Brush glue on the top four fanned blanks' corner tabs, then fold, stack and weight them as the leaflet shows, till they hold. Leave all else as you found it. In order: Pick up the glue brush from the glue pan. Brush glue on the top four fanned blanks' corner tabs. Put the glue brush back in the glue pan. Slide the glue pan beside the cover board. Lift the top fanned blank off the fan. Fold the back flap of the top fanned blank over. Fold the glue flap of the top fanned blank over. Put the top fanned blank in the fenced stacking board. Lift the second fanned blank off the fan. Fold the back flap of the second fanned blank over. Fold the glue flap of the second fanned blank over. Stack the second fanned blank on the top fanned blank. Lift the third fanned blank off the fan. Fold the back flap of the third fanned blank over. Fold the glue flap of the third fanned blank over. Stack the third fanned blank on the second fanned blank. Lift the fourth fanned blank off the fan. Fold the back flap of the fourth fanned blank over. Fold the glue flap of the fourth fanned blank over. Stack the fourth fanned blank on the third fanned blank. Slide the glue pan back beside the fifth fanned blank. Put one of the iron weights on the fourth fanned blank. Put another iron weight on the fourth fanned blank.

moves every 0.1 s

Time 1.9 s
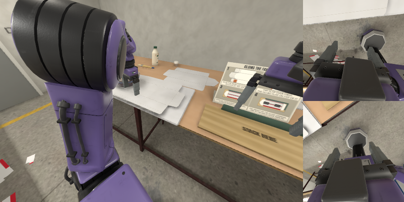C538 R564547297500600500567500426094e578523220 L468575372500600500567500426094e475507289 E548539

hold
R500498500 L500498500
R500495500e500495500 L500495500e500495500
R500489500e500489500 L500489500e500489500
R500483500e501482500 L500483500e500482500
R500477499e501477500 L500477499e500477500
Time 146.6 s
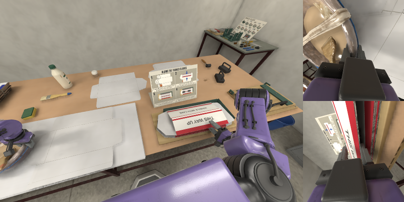C550 R598663340466525591506597475040e591575320 L308663301467594493592534522022e365572242 E483550

R498503506478500495510
R498502507478500495500
R500502505479500495500
R502501497485501496500
R504500487
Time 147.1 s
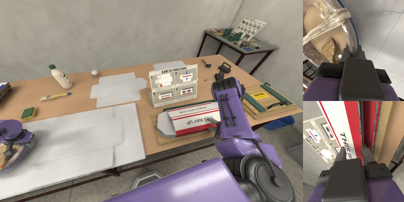C550 R598664341469553579512585448050e569571328 L308663301467594492592534522022e365572242 E483550

R503496479
R501489476
R496477477
R492468480e498476498
R492472486e494481499
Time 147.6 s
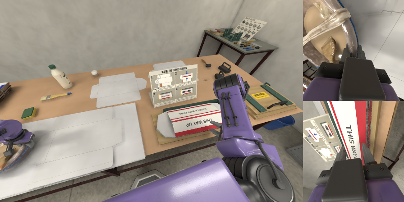C550 R597658332470555578512583446050e571567328 L308663301467594493592534522022e365572242 E483550

Re495488500
hold
hold
hold
R486484518513499504495 L504493501
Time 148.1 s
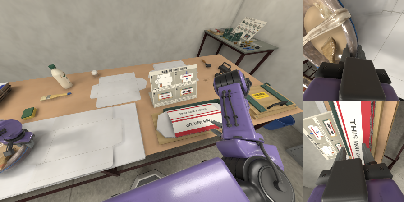C550 R596654331470555578512583446050e569564327 L308663301467594493592534522022e365572242 E483550

R472468536525498508500 L511488502
R460454551536498511500 L524487504
R459451553539498512500 L537488506499499501500
R460450553540498513500 L546488508
R461450552539498513500 L548490508
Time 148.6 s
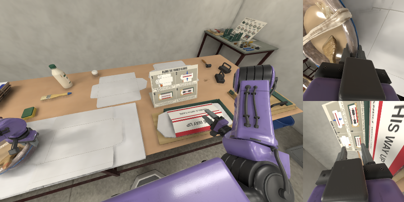C550 R582638349464513592501599486045e582553321 L318660303468594493592533523023e366568239 E483550

R457451549535498511500 L548492509e500492498
R453455544530499509500 L547496508
R446462538519500505500e493495502 L546497508
R440470532508501502500 L546498508500500500500
R432478526496502498500 L547497508
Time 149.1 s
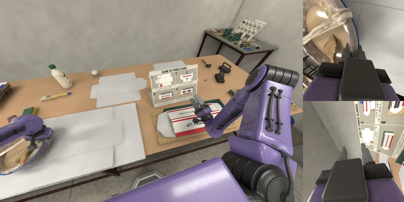C550 R561621367464474589490597524045e587551318 L337659306467594492591534522023e365565239 E483550

R427484521487503496500 L547498508500499500500
R424487517483504494500e436454498 L547498507e504494512
R425488516481504493500e451455487 L546498507e505496514
R426489515481504493500 L537503504
R427489516480504493500 L525509503499500499538
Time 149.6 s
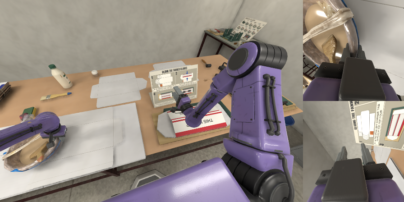C550 R530615376467496594499600504045e564534317 L355660310467594492591534524022e368563243 E483550

R427490516480504493500 L512509501499499500500
R429489515481504494500
R447492510486502496500
L500499500
L505487501
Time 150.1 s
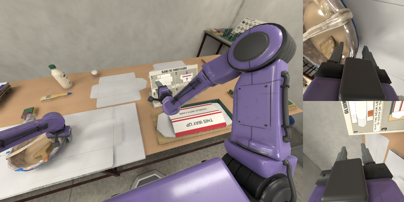C550 R504611381472520594506598481045e557527312 L358662310467594491591534524061e368563246 E483550

R501499501499500500500 L512472503
L517461504
L519458506500500500492e501484493
L522459509
L527460512500500500493
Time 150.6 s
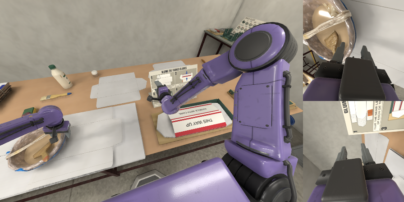C550 R504611381472521594506598480045e556526312 L363649312467594492591534524053e368557244 E483550

L532460516
L534462516
L526473512
L514486506
hold
